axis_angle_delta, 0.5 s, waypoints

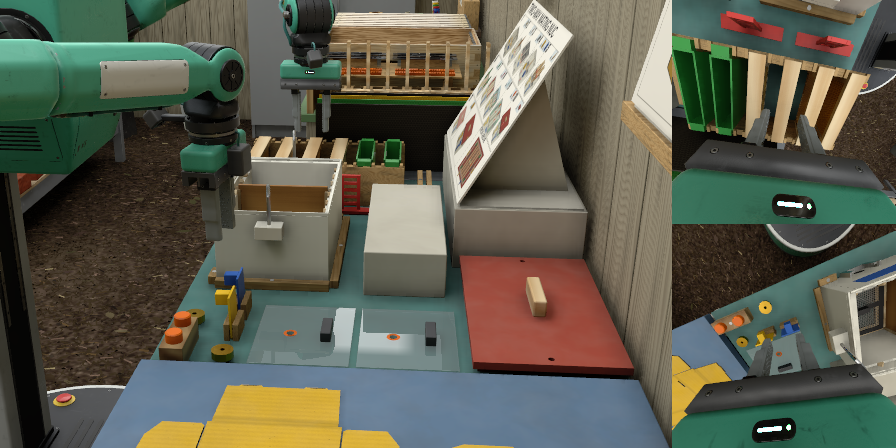R 408 -325 916, 2 1 -100, 20 98 2, 35. L 476 210 915, 0 0 -100, -100 0 0, 42. Base. Camera 649 -1403 1344, -7 93 -36, 100 8 0

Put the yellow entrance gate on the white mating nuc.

right position: 0.5 -5.1 -4.0; rotation: -0.06 -0.04 1.00 11.3
left position: 0.0 0.0 0.0
base: 0.0 0.0 0.0
